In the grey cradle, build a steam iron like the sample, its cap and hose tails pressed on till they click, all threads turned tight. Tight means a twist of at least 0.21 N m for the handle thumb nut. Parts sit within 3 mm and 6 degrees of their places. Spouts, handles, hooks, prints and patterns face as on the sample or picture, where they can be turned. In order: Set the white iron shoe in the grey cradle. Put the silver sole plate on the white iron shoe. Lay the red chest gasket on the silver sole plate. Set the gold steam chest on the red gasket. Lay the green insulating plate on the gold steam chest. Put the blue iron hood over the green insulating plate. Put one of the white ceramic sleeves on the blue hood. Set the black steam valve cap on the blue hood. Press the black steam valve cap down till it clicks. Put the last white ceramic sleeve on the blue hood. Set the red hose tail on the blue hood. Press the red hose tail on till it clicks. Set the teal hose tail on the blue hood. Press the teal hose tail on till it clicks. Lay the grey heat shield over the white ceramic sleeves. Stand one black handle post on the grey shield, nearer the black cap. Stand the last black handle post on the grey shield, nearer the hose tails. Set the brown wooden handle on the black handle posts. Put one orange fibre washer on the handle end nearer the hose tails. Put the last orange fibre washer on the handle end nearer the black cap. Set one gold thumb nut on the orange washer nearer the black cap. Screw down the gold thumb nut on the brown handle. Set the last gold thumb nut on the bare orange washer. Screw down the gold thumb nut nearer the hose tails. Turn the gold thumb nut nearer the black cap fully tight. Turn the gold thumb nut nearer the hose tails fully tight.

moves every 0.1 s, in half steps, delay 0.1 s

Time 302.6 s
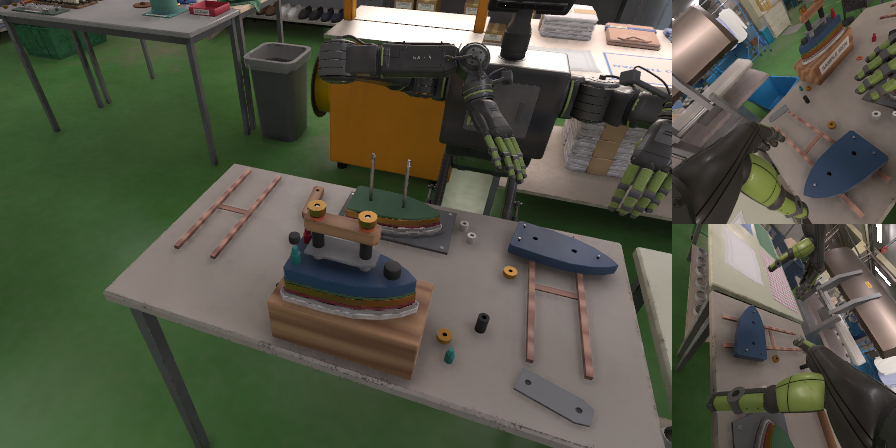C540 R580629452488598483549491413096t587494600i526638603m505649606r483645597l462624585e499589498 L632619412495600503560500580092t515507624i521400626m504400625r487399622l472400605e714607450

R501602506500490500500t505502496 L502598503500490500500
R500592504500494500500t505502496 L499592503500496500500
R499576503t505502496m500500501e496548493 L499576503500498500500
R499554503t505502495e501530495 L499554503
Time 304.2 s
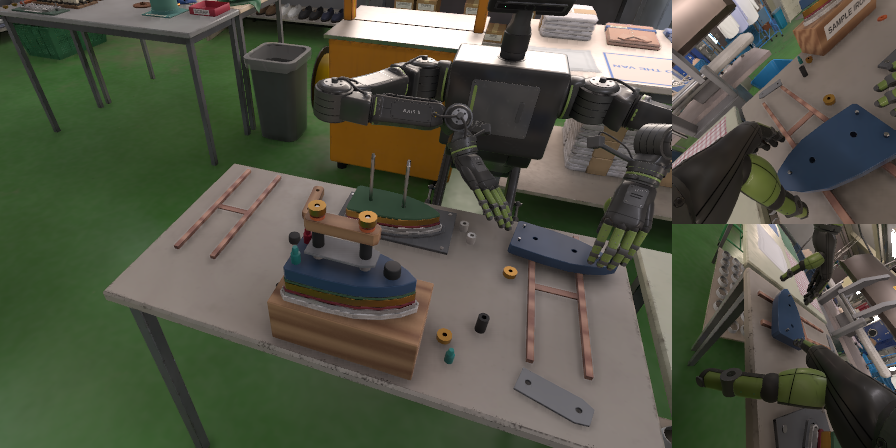C540 R581660453489598482557491418096t607502580i526638603m505649606r483645597l462624584e496609495 L633650412495600503552500586092t515507624i521400626m504400625r487399622l472400605e720616455

R499510503499502498500t504503494 L499508503t500495501m500502500
R500520504t503502494 L498518501t500497500i500502500m500503500
R499528503501504497500t503502494 L496526500t500495501
R501532502502504496500t503502495 L496528500498500501500t500501500i500499500m500501500
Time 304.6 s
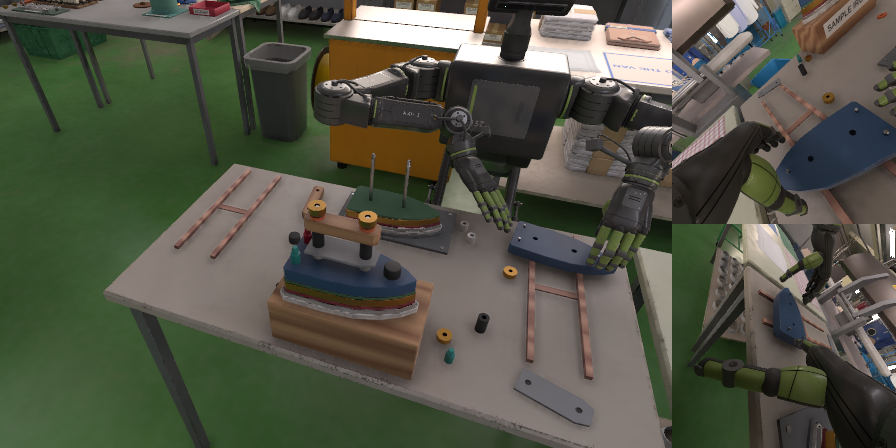C540 R581662453490598481556490418096t613506572i526638603m505649606r483645597l462624584e496611495 L633652412495600503552500586086t515503625i521402626m504401625r487402622l472402606e720616455

R503528501t502500497 L498528501i500500499
R504520500500502500500t502501496 L499524503t500502499
R504512500t502503495 L499520503
R506508499t502504495 L499514503
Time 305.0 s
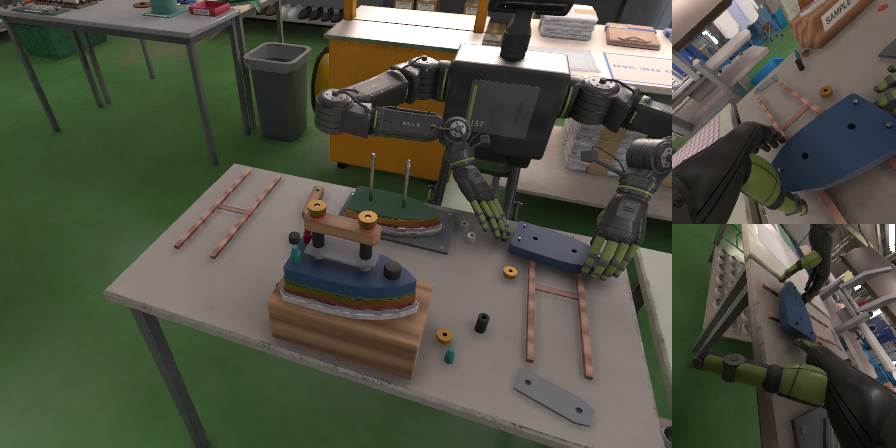C540 R582669453491598483554491416096t615508567i526638603m505649606r483645597l462624584e497616494 L632658412495600503552500586086t515504625i521403625m504402625r487402622l472402606e721618456

R504504500t502502496 L499508503
Rt501501498 L498502501
Rt501502498 L498500501
Rt502502496
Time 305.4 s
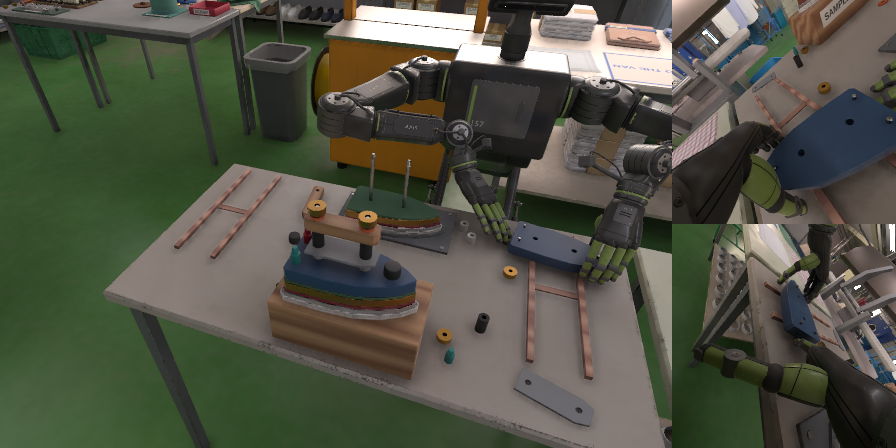C540 R583670452490598483554491416096t618511561i526638603m505649606r483645597l462624584e498617493 L632661412495600503552501586086t515504624i521403625m504402625r487402622l472402606e721619456

hold
Rt501502496
Rt502503495
Rt501502497
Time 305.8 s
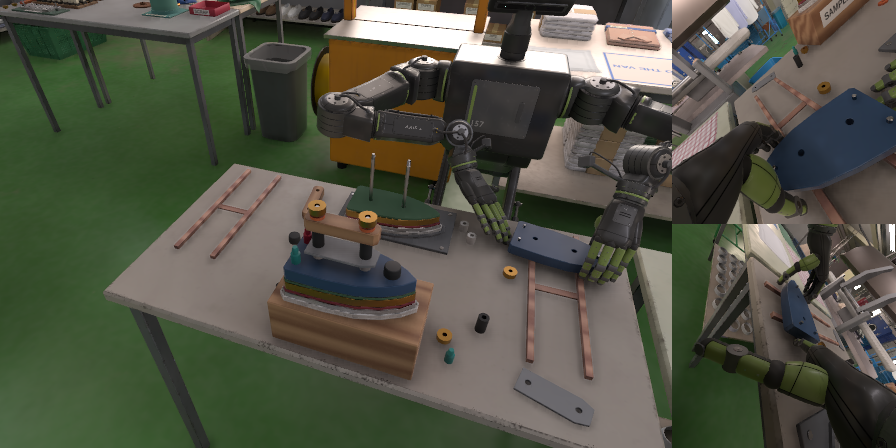C540 R583670452490598483554491416096t619514557i526638603m505649606r483645597l462624584e498617493 L632661412495600503552501586086t515504624i521403625m504402625r487402622l472402606e721619456

Rt501501498
Rt501502496
Lt500493500i500508500m500506500r500505500l500505502
R500500500t501502495 Lt500487500i500514500m500512500r500511500l500510504
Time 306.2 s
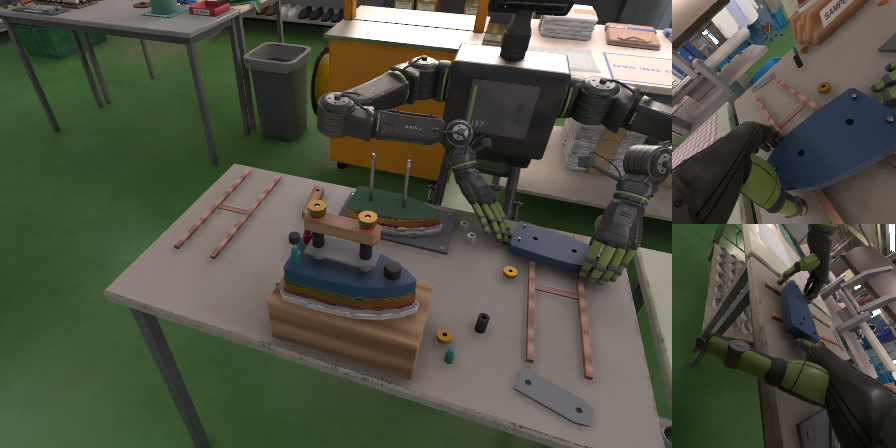C540 R583670452490598483554491416096t621516553i526638603m505649606r483645597l462624584e498617493 L632661412495600503552501586086t515504624i521403625m504402625r487402622l472402606e721619456

R502500499 Lt500487500i500514500m500512500r500511500
R504500500 Lt500488500i500501500m500512500r500511500l500509501
R504500500t501501499 Lt500497500i500503500m500498500r500506500l500505500
Lt500492500i500507500m500497500
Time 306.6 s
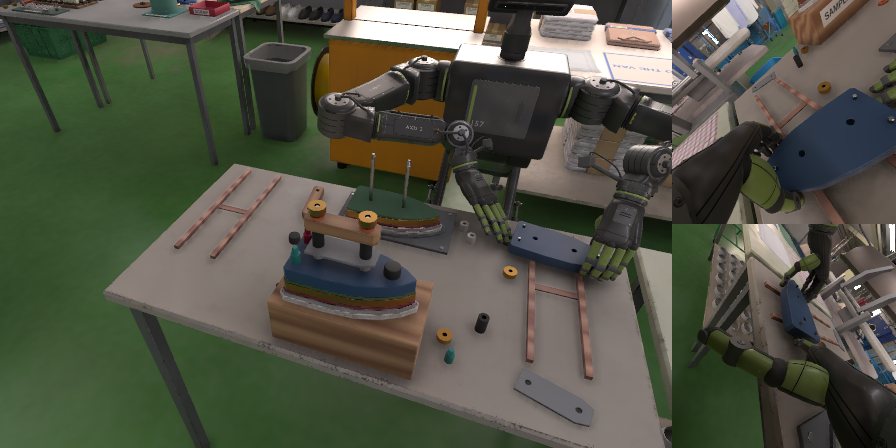C540 R583670452490598483554491416096t622518548i526638603m505649606r483645597l462624584e499617492 L632661412495600503552501586066t515495624i521411625m504416625r487414622l472413610e721619456

Rt501501498m500502498 Lt501487500i499512501m500499500
Rt501502495 Lm500501500
Rt501502495 Lt502485500i500513500m500503500r500502500l500502500
Ri501499501m500502497
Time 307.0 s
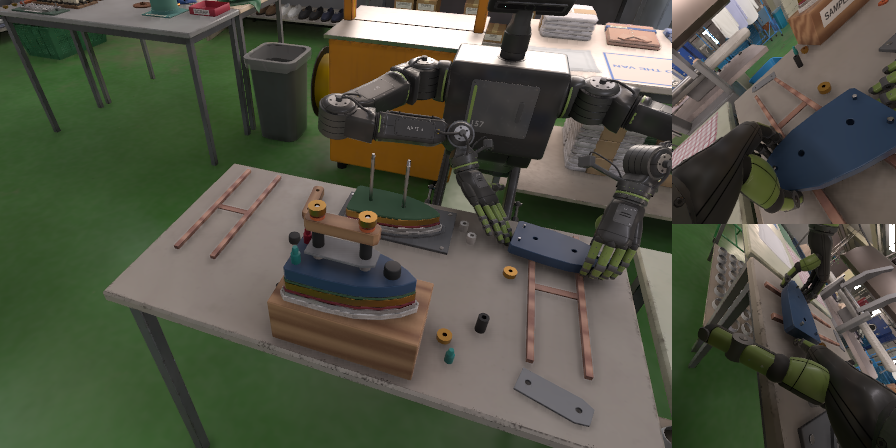C540 R584670452491598483554491416096t623519545i525639602m504649607r483645597l462624584e499617492 L632661412494600503552501586065t514493624i521411625m504414625r487417622l472415609e721619456

Rt500501499m501502497
hold
hold
Ri501499501
Ri501498502m501502498
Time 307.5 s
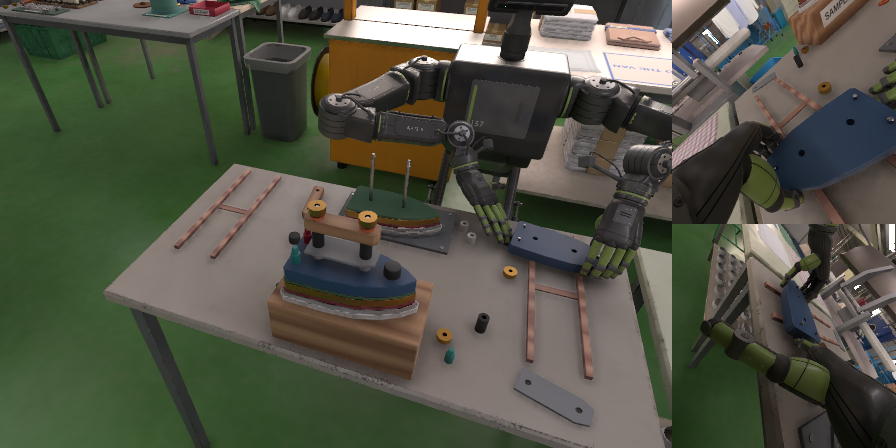C540 R584670452491598483554491416096t623521542i526638603m504649606r483645597l462624584e499617492 L632661412495600503552501586064t515493625i521412625m504415625r487419622l472417609e721619456

Ri500498502m501501499
R502498499m501500500
R503498498i499499501m501500501
R506498499m501499501
R506500499i499501499m501501499
R505500497i500503497m502504496
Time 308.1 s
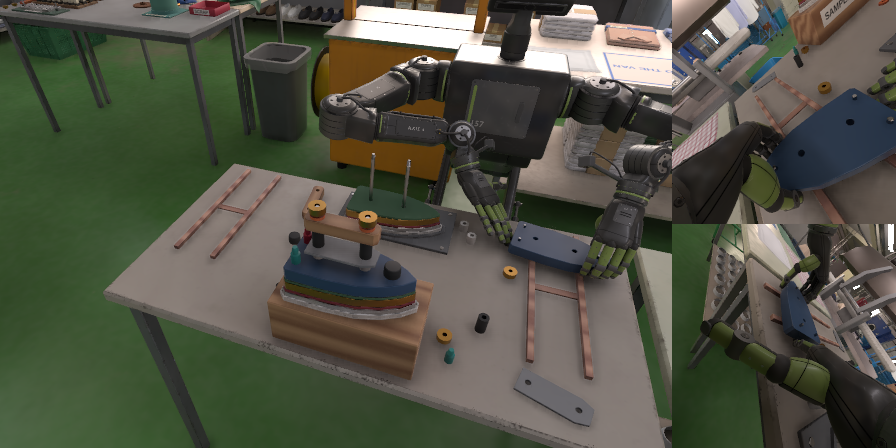C540 R584670451491598482554490416096t623521542i525636605m504646609r483645597l462624584e499617492 L632661412495600502551501586064t514493625i521411625m504415625r487419622l472417609e721619456

R505500497i502505495m503505494
Ri503505495m504505495
R504498500i504505495m504505494
R504498500i505504496m505504496 Lt505485500i500513500
Ri505502497
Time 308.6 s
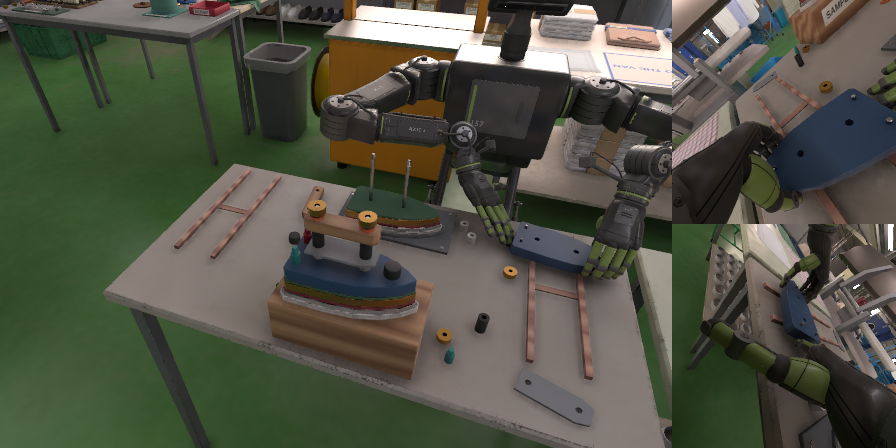C540 R585670451491598483553490416096t623521542i525638603m504648607r483645597l462624584e500618491 L633661412495600502551501586064t513493625i520411625m504415625r487419622l472417609e721619456

Ri503501498m503502498
R501496502500498500500m500501500
R501496502i500501499m497499501
R501496502m495499501 L498496504
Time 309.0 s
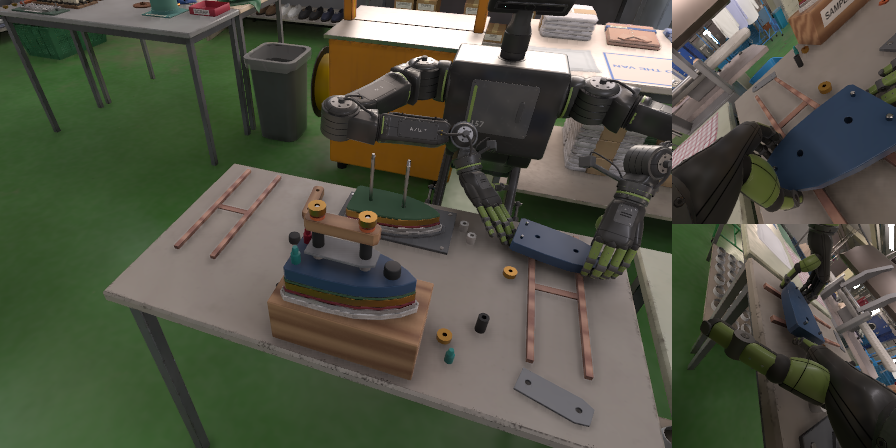C540 R585670451491598483553490416096t623521542i529639602m506650606r483645597l462624584e500618491 L632661412495600502552501586064t514493625i520411625m504415625r487419622l472417609e721619456

R501494502m495499501 L498492504
R501490502m499501499 L497490502
R501488502m502501499 L497486502
R501484502 L498484504
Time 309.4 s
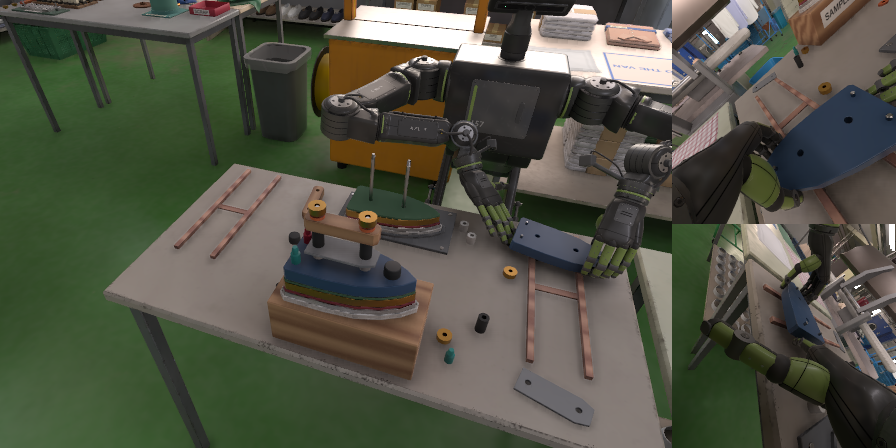C540 R585670451491598483554491416096t623521542i528638603m502649606r483645597l462624584e500617490 L632660412495600503552500586064t515493625i520411625m504415625r487419622l472417609e721619456

R501482502m502501499e502482499 L498482504e499488498
R501480502m503501499 L498480504
R501480502m503502498 L497480502
R501484502m504502498 L498484504
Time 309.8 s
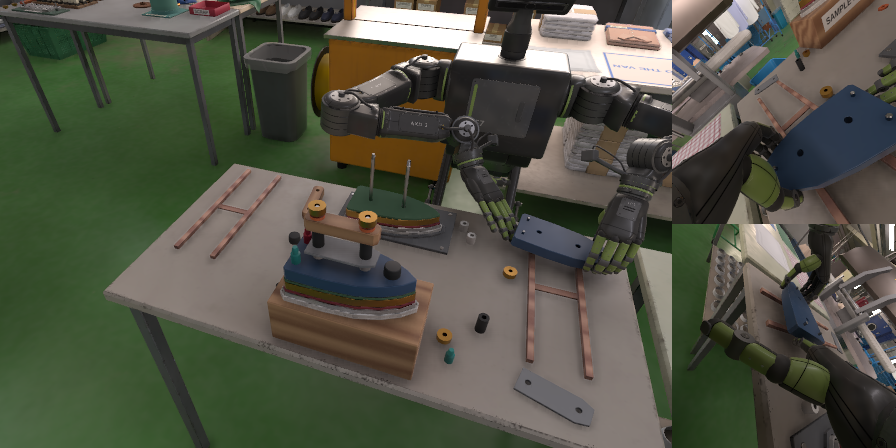C540 R585666451491598483554491416096t623521542i528638603m504649606r483645597l462624584e500614490 L632657412495600503552501586064t515493625i520411625m504415625r487419622l472417609e721617456

R501486502i501502498m503503497 L498484504
R501488502i502502498m502503497
Rm500503497 L497492502
Rm498502497
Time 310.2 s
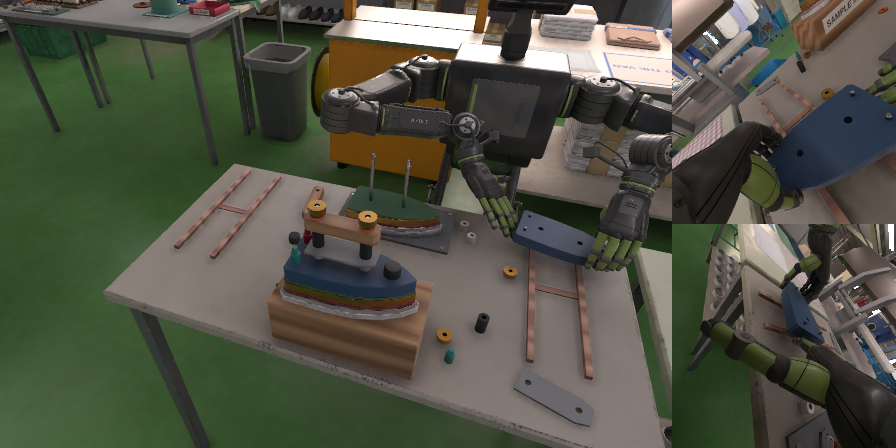C540 R585664451491598483553491416096t623521542i529639602m506650606r483645597l462624584e500613490 L633655412495600503552500586064t515493625i520411625m504415625r487419622l472417609e721616456

Ri502501498m497502497
Rm496502497 L496494505
Ri503501498m496501499
Ri503502498m498500500
Rm501499502
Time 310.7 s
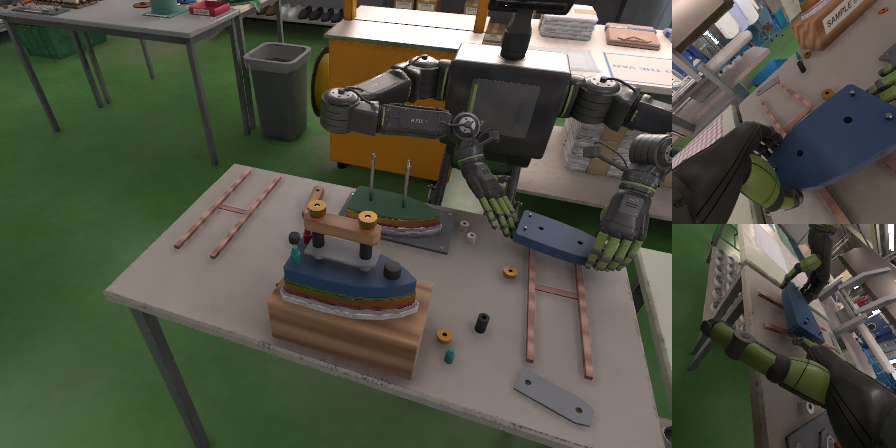C540 R585664451491598483554491416096t623521542i529638602m502650605r483645597l462624584e500613490 L633655412495600503552500586064t514493625i520411625m504415625r487419622l472417609e721616456

Rm505498502
Rm505498502
R498494501m502500500 L497492502t505486499
R496482500500498500500 L496480505500498500500
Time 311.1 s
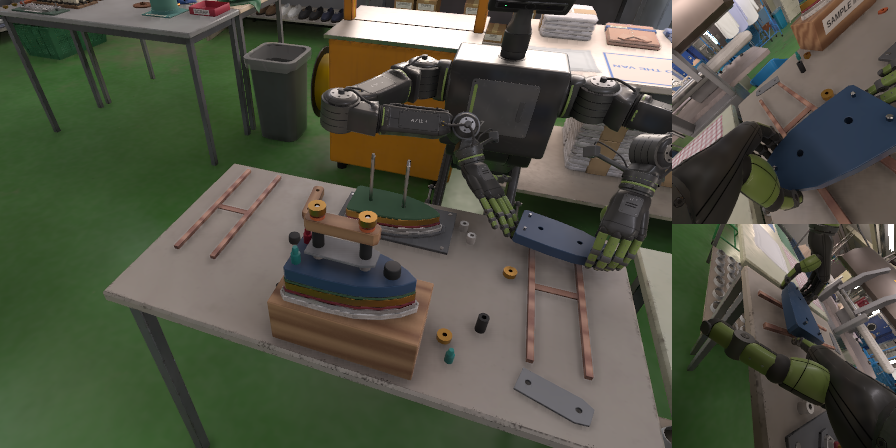C540 R585664451491598483554491416096t623521542i530638603m505648607r483645597l462624584e500613490 L632655412495600503552500586064t514493625i520411625m504415625r487419622l472417609e721616456

R491468501500496500500m499501499 L494464506500496500500
R487452498497494499500 L491448508498494501500
R485442497497494499500 L491438508497494499500
R483438498500494500500i502502497 L491432508499494498500
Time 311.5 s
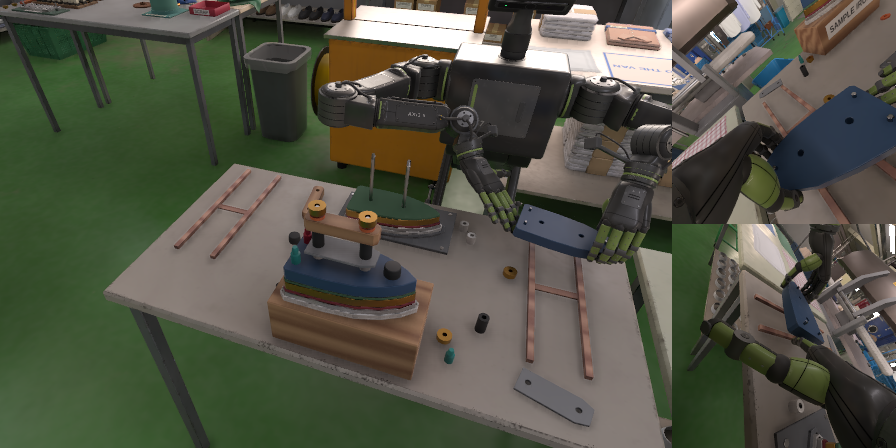C540 R584659450491598483555490417096t623521542i530638602m505649606r483645597l462624584e498609493 L632649412495600502550501587064t515493625i521411625m504415625r487419622l472417609e720615454

R482436497500494500500e486454527 L490432506500494500500
R480436498499492498500i502502498 L486432508498494501500
R475438501497492499500i502502498 L484432512498492501500
R470440504498494501500 L477434516500492500500e470466476
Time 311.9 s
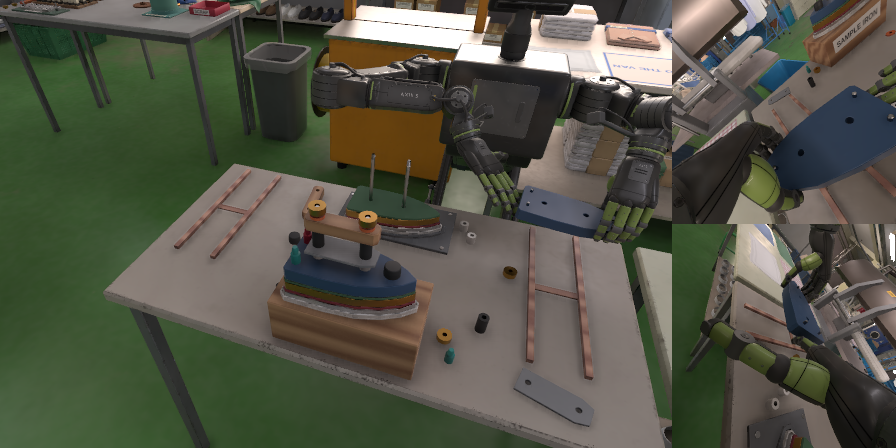C540 R580646449492598482559490420096t623521542i531638602m505649606r483645597l462624584e495601499 L630635414495600502546501589064t515493625i521411625m504415625r487419622l472417609e716611450

R464444505500494500500i502501498 L471440517499494498500
R458448508499494498500 L465446520499494498500
R453452511499494498500i502502498 L459450521500494500500
R449458516500494500500 L454456525498494501500
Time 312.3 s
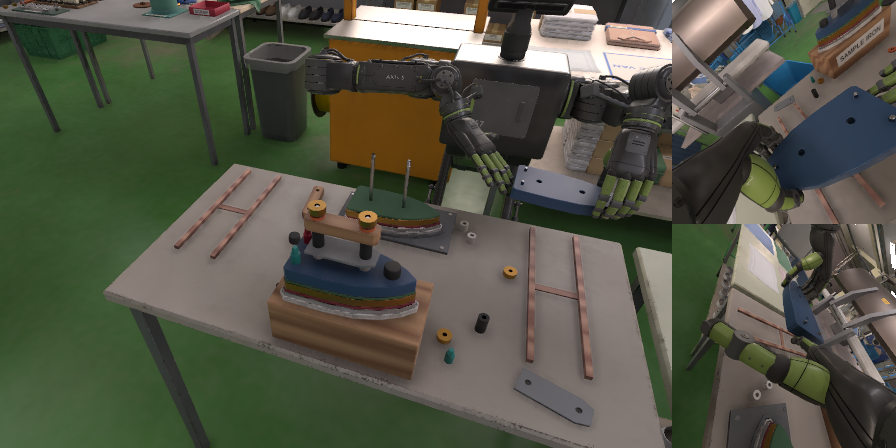C540 R572634450493598481563489423096t623521542i532638602m505649606r483645597l462624584e490597508 L624623417496600501542501591064t516492625i521412625m504416625r487419622l472417609e708604445

R446464518500494500500 L451462527498494501500
R444468519500494500500i502501498 L450466529500494500500
R444468519 L448468530500494500500
R444470519500496500500i502502498 L449470528500494500500
